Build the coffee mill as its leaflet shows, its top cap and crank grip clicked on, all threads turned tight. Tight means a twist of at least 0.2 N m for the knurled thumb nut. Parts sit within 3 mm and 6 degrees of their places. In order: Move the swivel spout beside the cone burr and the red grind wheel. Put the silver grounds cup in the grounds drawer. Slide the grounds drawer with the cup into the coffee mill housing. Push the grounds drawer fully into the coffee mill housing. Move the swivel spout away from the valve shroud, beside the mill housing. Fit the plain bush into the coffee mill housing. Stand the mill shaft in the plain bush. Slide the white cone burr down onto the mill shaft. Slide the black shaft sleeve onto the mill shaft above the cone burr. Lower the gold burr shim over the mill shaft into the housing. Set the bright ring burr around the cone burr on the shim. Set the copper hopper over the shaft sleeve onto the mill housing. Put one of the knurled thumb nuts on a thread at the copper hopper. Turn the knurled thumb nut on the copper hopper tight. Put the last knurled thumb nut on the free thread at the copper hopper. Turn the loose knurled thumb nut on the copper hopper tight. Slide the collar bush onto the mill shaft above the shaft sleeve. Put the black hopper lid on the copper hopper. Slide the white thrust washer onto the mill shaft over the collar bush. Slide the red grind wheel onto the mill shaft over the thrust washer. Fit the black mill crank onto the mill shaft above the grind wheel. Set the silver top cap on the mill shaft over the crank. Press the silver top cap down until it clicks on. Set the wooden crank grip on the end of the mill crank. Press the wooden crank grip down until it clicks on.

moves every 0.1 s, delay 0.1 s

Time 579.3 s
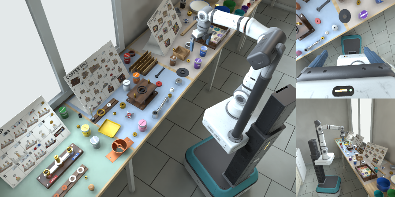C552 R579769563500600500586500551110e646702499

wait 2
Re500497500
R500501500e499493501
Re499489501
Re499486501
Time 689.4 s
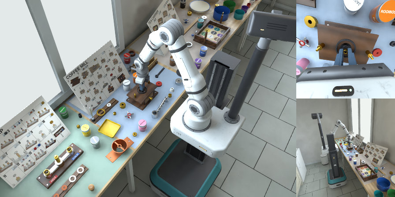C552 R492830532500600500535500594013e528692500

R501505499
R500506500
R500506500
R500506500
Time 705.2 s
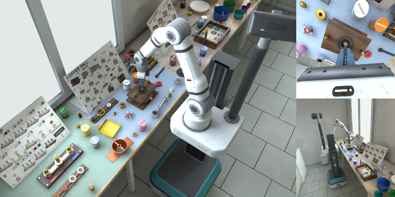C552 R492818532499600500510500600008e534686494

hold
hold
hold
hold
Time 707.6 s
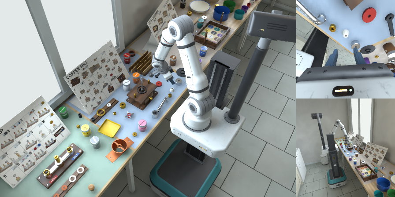C552 R542827546543589517462500593046e539690506

R504510501
hold
hold
hold
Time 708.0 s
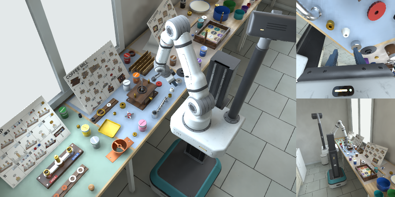C552 R545832547545587520459500591046e536694511

R499506500
R499513501
R498523502501501500500
R498529503
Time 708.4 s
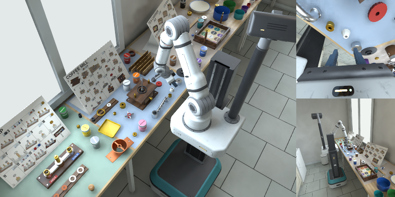C552 R545835547545587520459500591046e535696512

R498529502
R499523500
R500516499
R500511500
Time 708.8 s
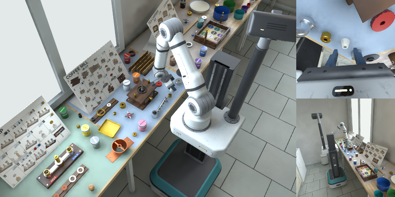C552 R544846548545587520460499592046e529704520

R500506501
R500502500
hold
R500499499500500500497
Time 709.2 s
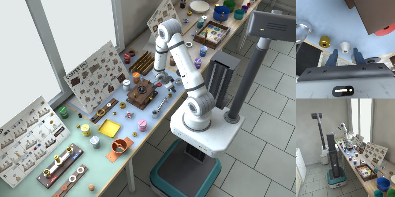C552 R544849548545587521460499592046e528707522

R500500500500500500496
hold
hold
R500499500500500500497
hold
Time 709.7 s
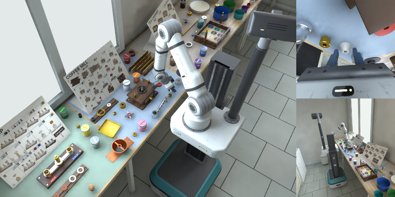C552 R544849548545587521460499592042e528707522

R500500500500500500497
hold
R500500500500500500497
hold
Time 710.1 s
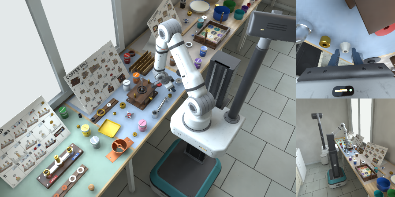C552 R544849548545587521460499592036e528707522

R500500500500500500497
hold
R500500500500500500497
hold
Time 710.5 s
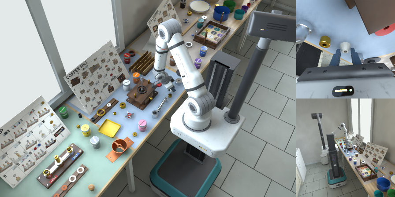C552 R544849548545587521460499592030e528707522

R500499499500500500497
hold
R500500500
hold
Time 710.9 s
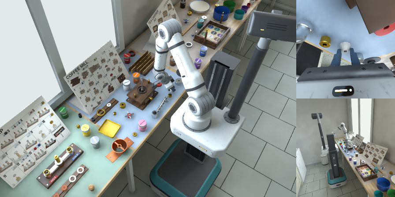C552 R544848548545587521460499592025e528707522

R500500500500500500497
R500500500500500500496
R500501500500500500509
R500500500500500500509
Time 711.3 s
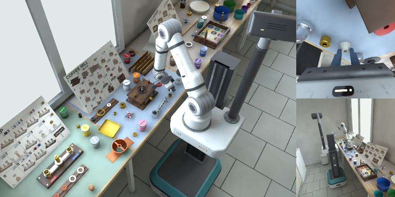C552 R544848548545587521460499591024e528707522

R500494500
R500484500
R499469500
R497456499
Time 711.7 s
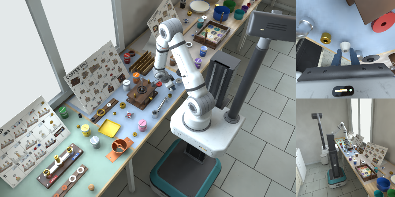C552 R544844548545587521460499591024e530704520

R491450497
R484450495
R475454493
R469458490
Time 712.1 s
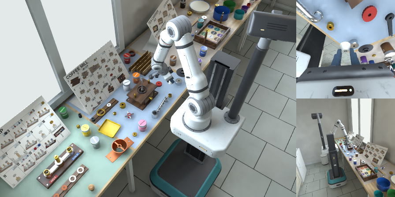C552 R538822546545587521460499591024e538688502

R463463488
R460466488
R458468488
R458468488500499500500
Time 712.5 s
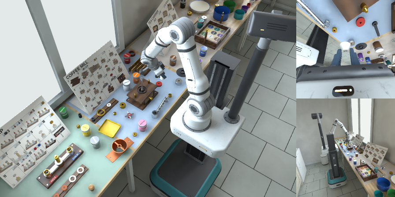C552 R522807541545587521460499591024e538684491

R458470487
R457471487
R455474487
R454478486
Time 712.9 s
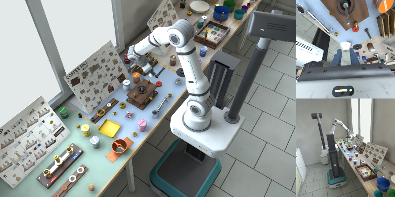C552 R507796536545587521459499591024e537683486

R454489486
R457500487
R471510491
R485514496
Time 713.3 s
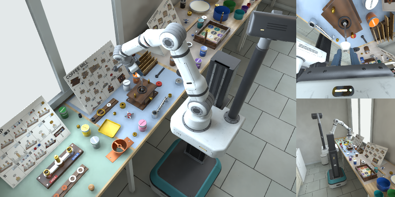C552 R489793530545586521459499591024e529686484

R496510499
hold
hold
hold
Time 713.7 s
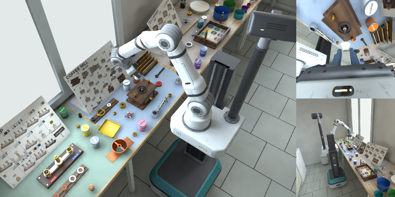C552 R487796530545587521459499591024e525688485

R507500503
R513500506499499500500
R517501508
R517502508
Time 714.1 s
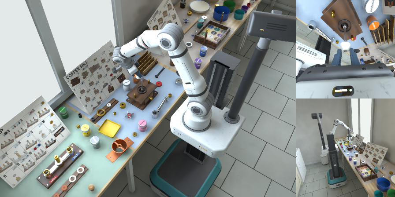C552 R491797532545587521458500591024e527687485

R511506506
R504509502
R501511500
R500513500
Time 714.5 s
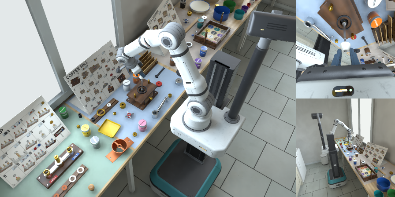C552 R494799533545587521458500591024e528687486

R500517500
R500521500
R499527499
R500532499
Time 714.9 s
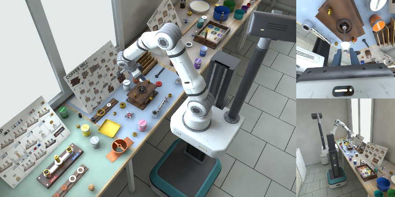C552 R494807533545587521458500591024e524689488

R500535499
R499534500
R499529500
R500523500
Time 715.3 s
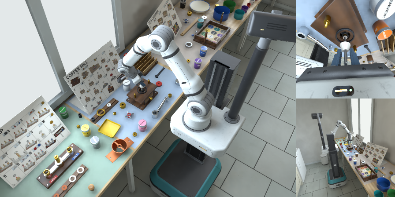C552 R494821533545587521458500591024e516696493

R500515499
R500510499500500500518
R500505500
hold
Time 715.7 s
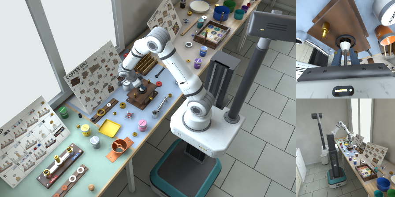C552 R494827533545587521458500591024e512700495

hold
hold
hold
hold
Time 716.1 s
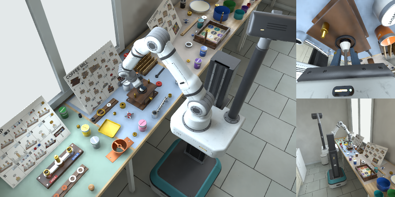C552 R494827533545587521458500591031e512700495

hold
hold
hold
R500492500
R500482500
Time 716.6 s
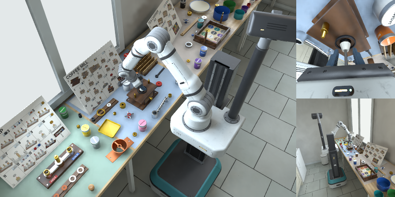C552 R494826533545587521458500591042e513699495

R500467500
R500455500
R500447500
R498447499500500500497
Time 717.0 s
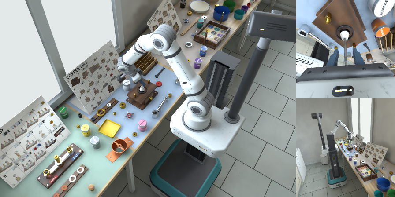C552 R494810533545587521458500591042e522691490

R483460493499498502500
R466476487498496504500
R453495482497494506497
R449507481497493507500
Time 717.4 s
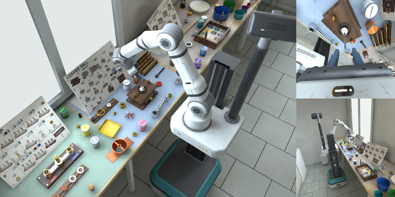C552 R485798529541589521455500589036e525688485

R448514480497492507500
R447515480496492507500
R447515479495492507500
R448514480495492507500
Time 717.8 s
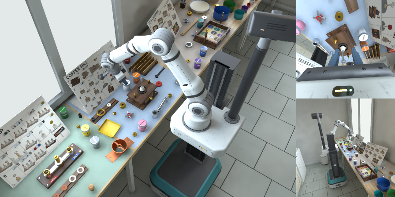C552 R463803521530593520445499584036e516692483

R448514480496493506500
R448515480496493506500
R447515479495492507500
R448514479495492507500
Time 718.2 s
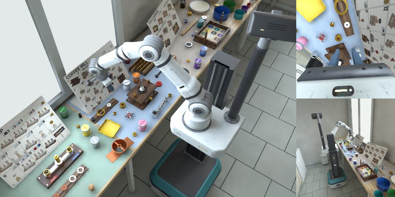C552 R442809512520596517437500577036e506700481

R448513479495493507500
R448514479494493506500
R448514480494492506500
R449515480494492506500
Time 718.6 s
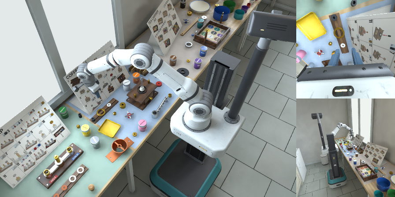C552 R420814503511599511429500570036e495710480

R449515479494492506500
R451518480494493506500
R458526483495494505500
R468534487496495504500
